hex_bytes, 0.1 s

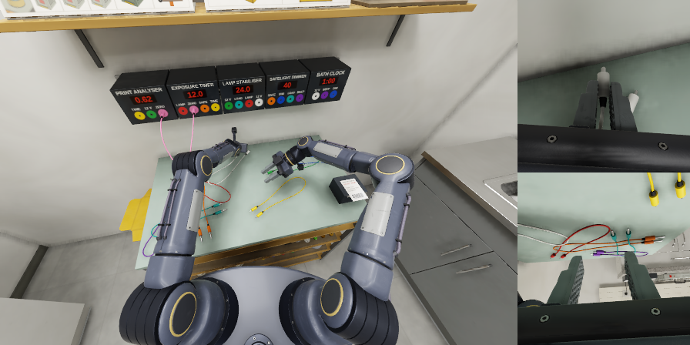R 31 615 493, -76 62 -20, 26 0 -97, 43. L -107 685 772, 11 64 76, 99 0 -15, 12. Base. Head 0 50. Camera 740, 0 77 64, 100 0 0

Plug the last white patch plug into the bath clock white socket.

8008008008008008009BA8078186DD80381B800FF9800800800800800
